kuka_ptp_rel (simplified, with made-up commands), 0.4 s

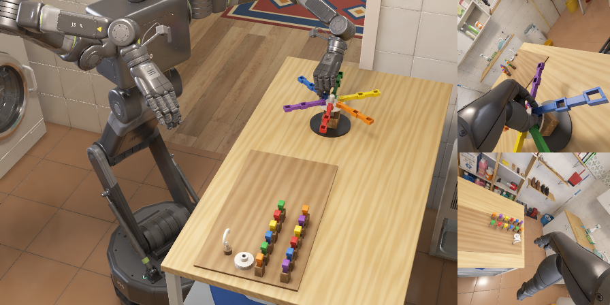R joints -14 135 31 114 106 -55 49, 432 -256 378, 0 0 -100, 100 0 0, 96, tips 15 -12 123, 21 106 124, 4 106 125, -13 107 122, -28 104 102. L joints 85 78 -97 86 132 -63 -89, 426 402 115, 14 -5 -99, -17 98 -8, 2, tips 6 -34 123, 17 -58 125, 7 -45 62, -10 -43 56, -22 -42 51. Torso joints 375. Base. Camera 1574 -1040 1352, -58 51 -63, 68 73 -3

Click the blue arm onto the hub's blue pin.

L: PTP_REL {A1 -1.11, A2 0.36, A3 -0.19, A4 0.60, A5 -0.06, A6 2.50, A7 0.93}
L: GRIP(0.0)
